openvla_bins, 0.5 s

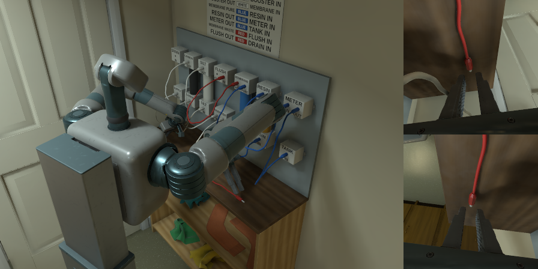R 158 238 1504, 41 91 -4, 79 -34 51, 21. L -203 4 1898, -38 40 83, -79 33 -52, 22. Base. Camera 1042, -2 -85 -52

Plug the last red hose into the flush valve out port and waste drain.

144 145 100 128 134 132 42 159 139 108 129 135 133 43 139 145 136
